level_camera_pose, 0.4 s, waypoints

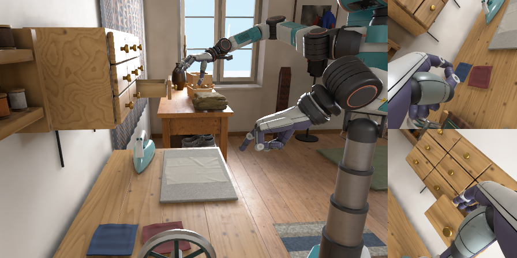R -16 136 1148, -42 87 -24, -70 -49 -53, 93, tips 15 -10 122, 21 103 119, 4 105 123, -12 106 119, -29 101 98. L 158 241 522, -16 99 1, 85 14 -51, 0, tips 33 -78 94, 29 -110 116, 5 -29 74, -8 -26 69, -19 -28 64. Camera 570, 0 31 95, 100 0 0
R496534537458587476430451447093t500500500i500500500m500500500r500500500l500500500 L539560381484599501585514449000t500500500i500500500m500500500r500500500l500500500

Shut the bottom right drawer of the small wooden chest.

R497545538445580477426440470093 L539560380i500501500r500500501l501499500
